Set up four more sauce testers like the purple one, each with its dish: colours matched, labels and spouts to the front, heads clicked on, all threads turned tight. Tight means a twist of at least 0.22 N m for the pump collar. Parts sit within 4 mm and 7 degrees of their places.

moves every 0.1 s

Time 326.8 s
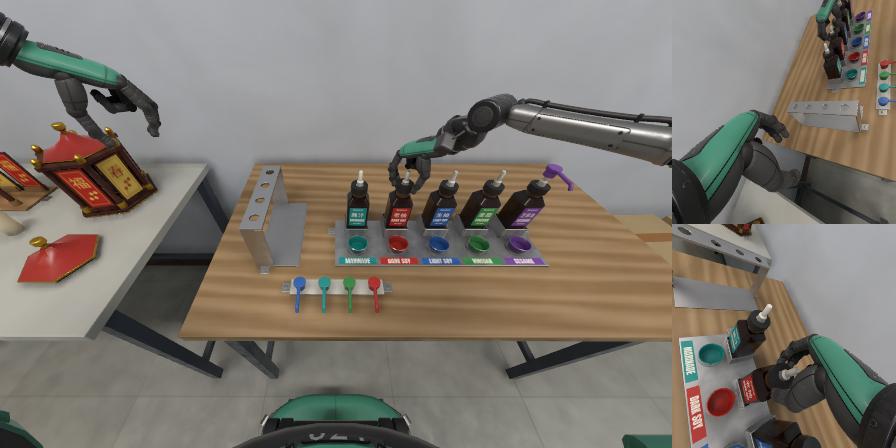C547 R544579364499600500438499578033t514523624i525571625m506571625r490541557l478541552e611522279 L408540351500600501428501431052t515487624i524420625m506420625r490460566l478461560e379515257 E500541

R500500500500544499500e497493502
R500500500500546499500
R500499500500550499500t506538485r499501499
R500499501500554499500
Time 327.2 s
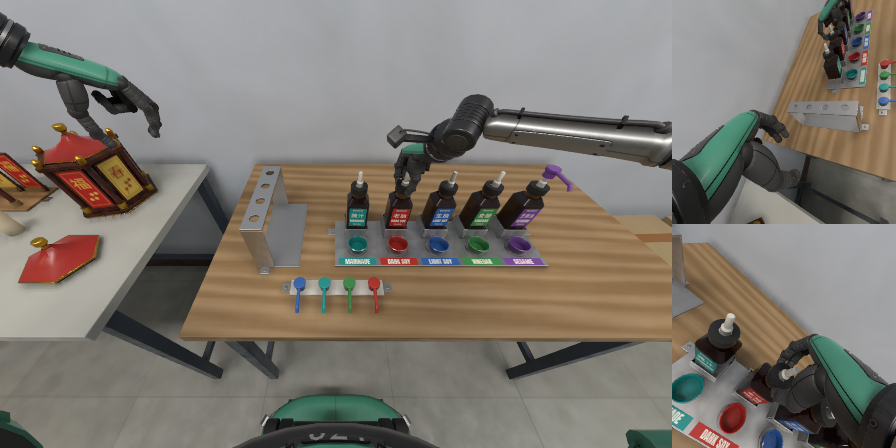C546 R544579364498600500498500600033t514523624i525571625m506571625r490542557l478542551e608520282 L408540351500600501428501431052t515487624i524420625m506420625r490460566l478461560e379516257 E500541

R500499501500556499500
R500499501500556499500e460495530
R500499500499556499500e455492529
R500499500499557498500
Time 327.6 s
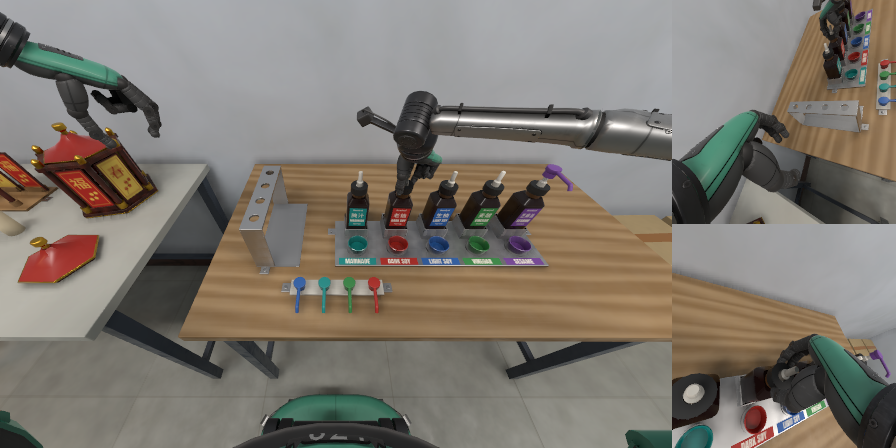C547 R544579364498600501568501573033t515523624i525571625m506571625r490542556l478542551e594518293 L408540351500600501428501431052t515487624i524420625m506420625r490460566l478461560e379516257 E500541

R500498500499557498500e451503524
R500499500499556499500e451503520
R500499500499556499500e448497516
R500499500499556499500e445493512
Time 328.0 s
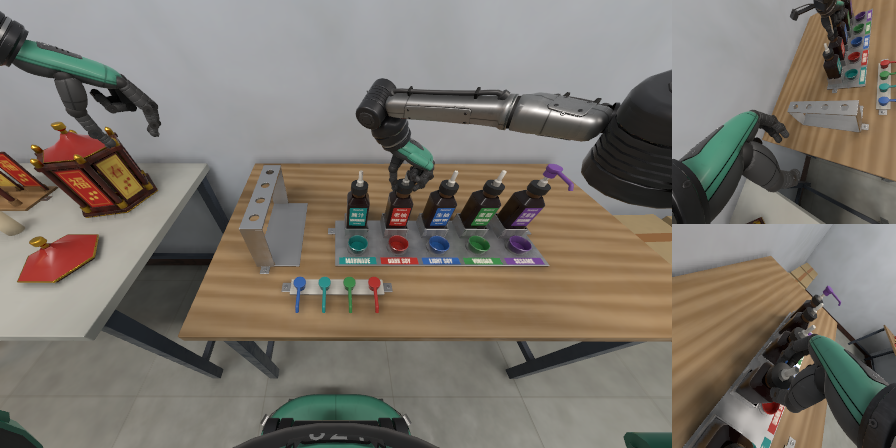C547 R544579364499600501599501513033t515523624i525571625m506571625r490542556l478542551e575518301 L408540351500600501428501431052t515487624i524420625m506420625r490460566l478461560e379515257 E500541

R500498500499555499500
R500498500500547500500e458512506
R501499499500536500500e465510503
R501498500500521500500
